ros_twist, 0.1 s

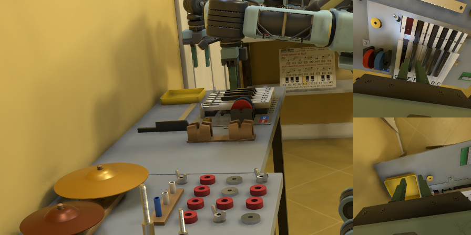R 606 -260 105, 1 0 -100, -100 0 -1, 32. L 450 11 81, 1 0 -100, 1 -100 0, 18. Base. Camera 146 1732 468, 27 -93 -26, -96 -25 -11

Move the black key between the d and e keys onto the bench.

right_twist: {linear: {x: 0.000, y: 0.000, z: 0.000}, angular: {x: 0.00, y: 0.00, z: 0.00}}
right_gripper: {position: 0.032}
left_twist: {linear: {x: 0.000, y: 0.000, z: -0.082}, angular: {x: 0.00, y: 0.00, z: 0.00}}
left_gripper: {position: 0.018}
cmd_vel: {linear: {x: 0.000, y: 0.000}, angular: {z: 0.00}}
